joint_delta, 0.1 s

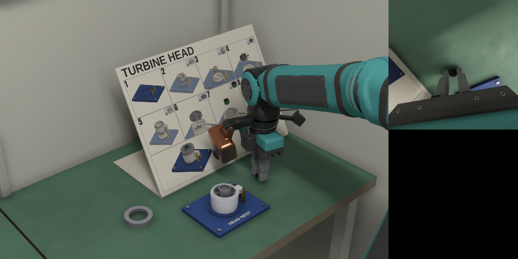R joints 37 -20 133 0 67 -93, 352 -222 19, 0 0 -100, -82 57 0, 19. Camera -79 820 787, 43 -75 -50, -87 -50 -1

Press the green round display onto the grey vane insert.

R500499498500503500491
